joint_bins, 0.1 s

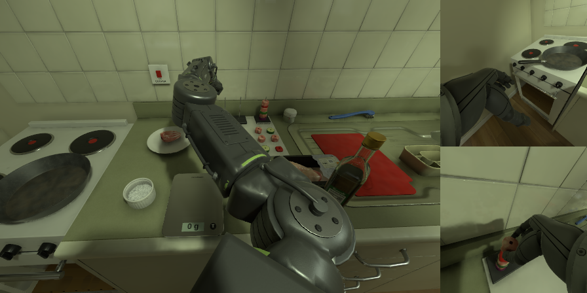R joints 99 22 98 43 -115 -46 53, 556 -712 156, 39 -9 -91, -24 -97 0, 18, tips 13 18 104, 13 58 106, 6 38 53, -8 36 47, -19 35 43. L joints 113 89 -96 125 87 -60 59, 459 295 211, 9 -46 -88, -98 -18 0, 72, tips 13 3 104, 18 -82 105, 4 -82 105, -11 -82 102, -23 -83 89. Torso joints 747. Base. Head -58 40. Camera 99 -72 497, 41 -65 -64, -85 -53 0

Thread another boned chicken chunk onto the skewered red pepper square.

125 128 131 128 129 131 129 7 128 128 128 128 128 128 128 128 128 128 128 128 128 128 128 128 128 128 128 128 128 128 229 128 128 128 128 128 128 128 128 128 128 128 128 128 128 128 128 128 128 128 128 128
